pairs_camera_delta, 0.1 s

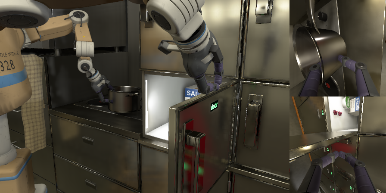R 158 -28 548, 47 47 74, 45 -85 26, 0, tips 0 -4 146, 0 9 146. L -166 19 1254, 45 71 54, -53 70 -47, 0, tips 0 7 144, 0 -9 145. Camera 1275, -1 -97 -23

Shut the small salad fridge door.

R: position x=+0 y=+39 z=-17 rotation rx=-1.5 ry=-2.5 rz=-5.5 thumb thumb_x=+0 thumb_y=+3 thumb_z=-1 index index_x=+0 index_y=-4 index_z=-2 | L: position x=+21 y=-16 z=+42 rotation rx=+0.4 ry=-7.7 rz=-2.8 thumb thumb_x=+0 thumb_y=-23 thumb_z=-15 index index_x=+0 index_y=+34 index_z=-22
